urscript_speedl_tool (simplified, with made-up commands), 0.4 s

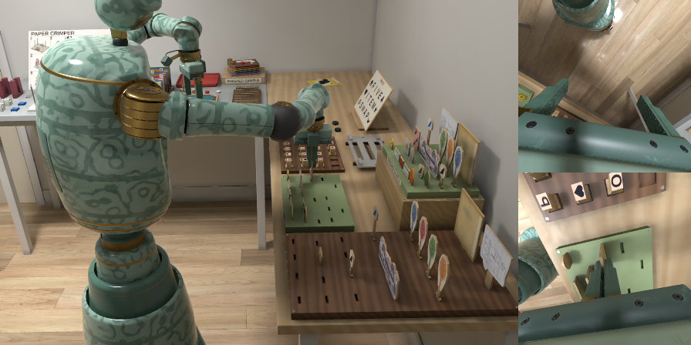R 145 689 1358, 0 100 0, 100 0 0, 3. L -227 527 1540, 0 100 0, -42 0 91, 110. Base. Camera 748, -1 47 88, 100 2 0

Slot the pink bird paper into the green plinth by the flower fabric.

right: speedl(in_tool([-0.001, -0.001, 0.007, 0.00, 0.00, 0.00]), a=5)
right: rq_move(255)
left: speedl(in_tool([0.000, 0.000, 0.000, 0.00, 0.00, 0.00]), a=5)
left: rq_move(0)
set_base([0.000, 0.000, 0.000])
